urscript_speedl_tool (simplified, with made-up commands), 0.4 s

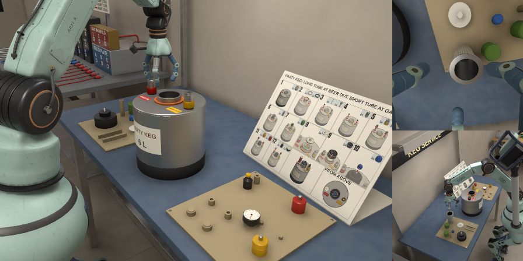R -130 365 1190, 0 100 0, 9 0 100, 83, tips 0 -49 147, 43 25 146, -43 25 147. Base. Camera 556, 0 43 90, 100 -1 0

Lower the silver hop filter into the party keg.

speedl(in_tool([0.000, 0.048, 0.100, 0.00, 0.01, -0.40]), a=5)
rq_move(106)
set_thumb([0.000, 0.000, 0.000])
set_index([0.000, 0.000, 0.000])
set_middle([0.000, 0.000, 0.000])
set_base([0.000, 0.000, 0.000])
